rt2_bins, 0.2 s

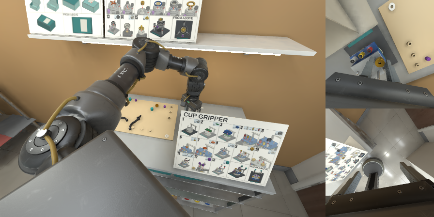R 528 -288 376, 0 0 -100, 0 -100 0, 110. L 578 287 112, -1 0 -100, 18 98 0, 32. Base. Head 44 44. Camera 110 57 638, 52 49 -70, 69 -73 0

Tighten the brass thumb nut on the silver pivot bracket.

0 128 128 128 128 128 128 0 128 128 128 128 128 128 254 128 128 128 128 128
